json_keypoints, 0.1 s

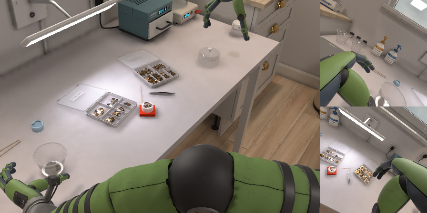R 688 -210 1049, 0 0 -100, 100 0 0, 118, tips 15 -28 141, 23 110 144, 6 110 144. L 843 431 844, 49 -74 -45, -85 -52 -8, 118, tips 15 28 141, 23 -110 144, 6 -110 144. Camera 247 773 1585, 44 -64 -63, -80 -60 4
{"right": {"points": [688.5, -209.9, 1168.8, 619.3, -210.1, 1048.9, 757.4, -210.1, 1048.7], "thumb": [15.1, -27.7, 140.8], "index": [23.2, 110.2, 143.8], "middle": [6.2, 110.4, 143.8]}, "left": {"points": [784.5, 520.6, 898.5, 784.6, 395.7, 839.0, 902.4, 466.8, 849.8], "thumb": [15.1, 27.5, 140.9], "index": [23.1, -110.2, 143.8], "middle": [6.1, -110.3, 143.7]}}

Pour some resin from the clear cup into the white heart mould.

{"right": {"points": [688.5, -210.0, 1168.7, 619.3, -210.1, 1048.8, 757.4, -210.1, 1048.7]}, "left": {"points": [778.1, 528.4, 869.0, 775.3, 396.9, 825.8, 894.5, 466.8, 826.4], "thumb": [15.1, 27.4, 140.9], "index": [23.2, -110.2, 143.8]}}
